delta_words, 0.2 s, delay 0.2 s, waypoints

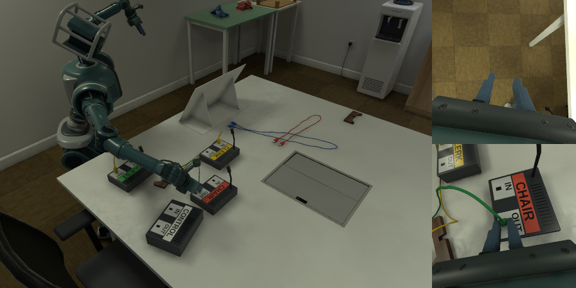R -75 907 926, 40 78 47, 76 1 -65, 14. L -475 637 2063, 35 91 23, 56 0 -83, 35. Base. Camera 983, 0 60 80, 100 0 0

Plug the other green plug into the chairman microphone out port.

R down 12 tipnear 1 ccw 1 close 6 L right 0 B500500501
